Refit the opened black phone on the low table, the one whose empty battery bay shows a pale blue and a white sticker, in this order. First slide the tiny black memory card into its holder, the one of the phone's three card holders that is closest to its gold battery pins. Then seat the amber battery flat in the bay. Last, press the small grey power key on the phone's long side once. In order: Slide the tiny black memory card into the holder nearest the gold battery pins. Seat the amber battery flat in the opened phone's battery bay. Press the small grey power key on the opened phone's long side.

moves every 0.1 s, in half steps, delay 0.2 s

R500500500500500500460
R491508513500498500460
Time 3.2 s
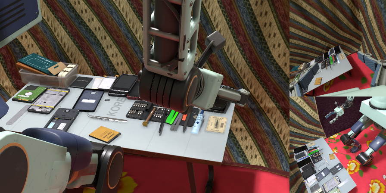C529 R525597443530543585589519459138e498483360

R480518535498496499460
R466530560497490497460
R453538578495480496460
R448538587494472495460
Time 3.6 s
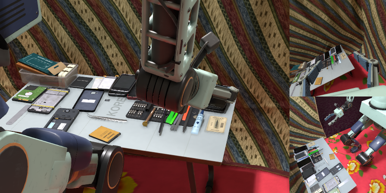C529 R519602452525543587592518464095e500488362

R449538589491466495460
R456534581490464494460
R458530575490464494469
R461526569488464492500
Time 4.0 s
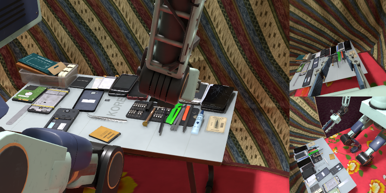C529 R510609468508547588598512485044e508494376

R461524569488464492500
R465524565488464492500
R466524563489464491500
R466522560489464491500
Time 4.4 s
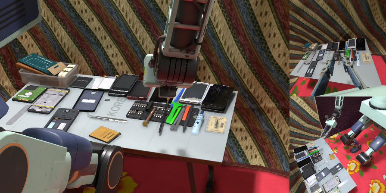C529 R501616485484555582599506515028e514494395

R466522560487466491500
R466522560487464491500
R467522559488464489500
R467522559488466489500
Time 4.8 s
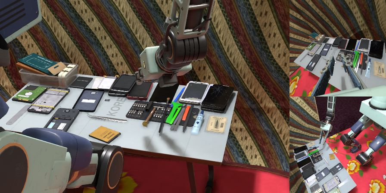C529 R494620497470563572593502537028e514493419

R466522558488466489500
R466522558489466488500
R466524558488466487500
R466524558488466487500
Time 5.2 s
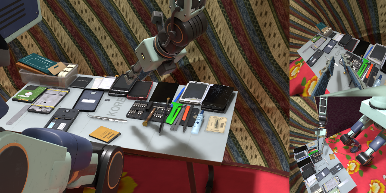C529 R487625509458571556580499560028e508492443

R465526555491466486500
R464528556491464486500
R467528553489466485500
R465530555490466484500
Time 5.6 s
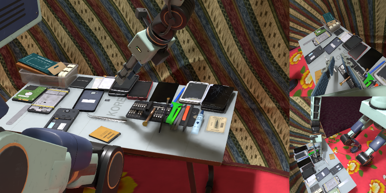C529 R479631523452580536558498582028e495494465

R465534552492466485500
R464538554492466485500
R467544550493466486500
R472550544495470488500
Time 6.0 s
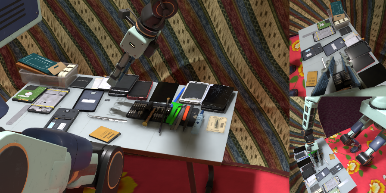C529 R472638533454586520538499593028e479502482

R481552531498480490500
R487540518500490494500
R495518506500496497500
R500502503
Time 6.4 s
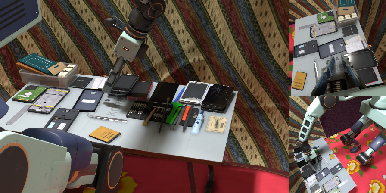C529 R467648540457590509522500598028e468517487

R500502500
R500502500500502500487
R497502495
R494504489500502500500
R495512488
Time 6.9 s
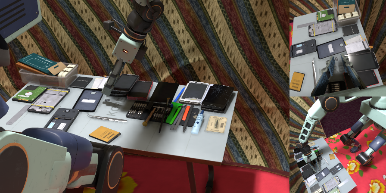C529 R467648540457590510521500598026e468517487

R497526492498502499500
R497532492
R497534492
R498520499
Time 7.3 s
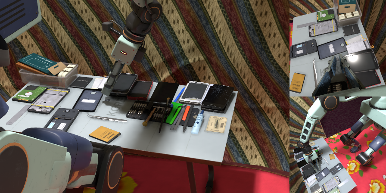C529 R466651538458590510522500597013e468518487

R500516500
R500512500
R500510500
hold
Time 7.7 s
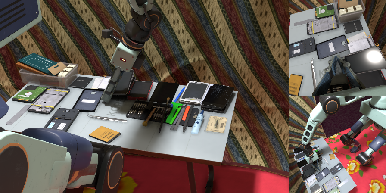C529 R466654538458590510522500597014e467521486

hold
R500510500501500498496
hold
hold
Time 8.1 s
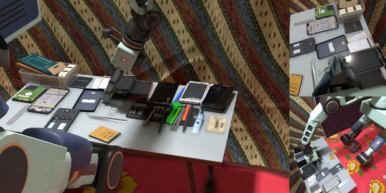C529 R466654538458590509522500597014e467521486

hold
hold
hold
R500504500
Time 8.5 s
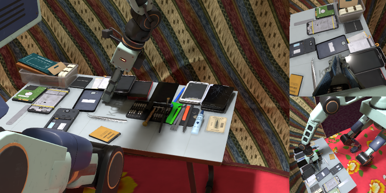C529 R466654538458590509522500597010e467521486

R500498500
R497490497500504500500
R491482495498512499500
R485478490497522495500
R477478480495530493500
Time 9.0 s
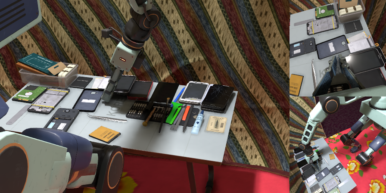C529 R466653538458590510525500597011e468517487

R473482476492534493500
R474488475492534493500
R470490477492534493500
R473492476492534493500
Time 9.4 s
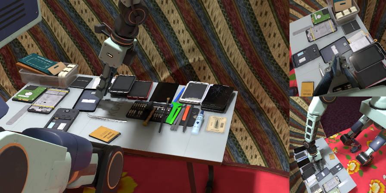C529 R461648534466593516546502589011e468503489

R472494478492534493500
R473494476492536493500
R473496476492536493500
R474496478492534493500
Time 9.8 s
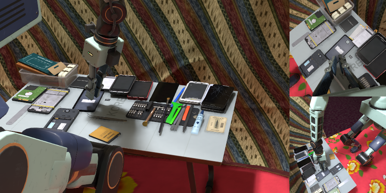C529 R455647529476595519568503573011e468496489

R473498476492534493500
R472498478492534493500
R472500478492534493500
R472500478492534493500
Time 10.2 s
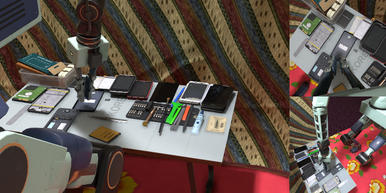C529 R448646523487597519586502550011e472495486

R472500478492534493500
R473500479494534492500
R472502478494534492500e507522495
R473502479494536495500e500522500
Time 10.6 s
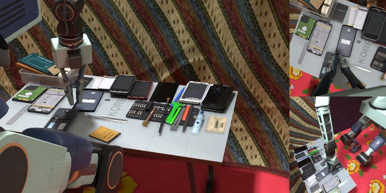C529 R443646519496599516596499530011e476498484

R473502479492536493500e488520508
R472504481494534492500
R472508481494534492500
R475510480492532493500
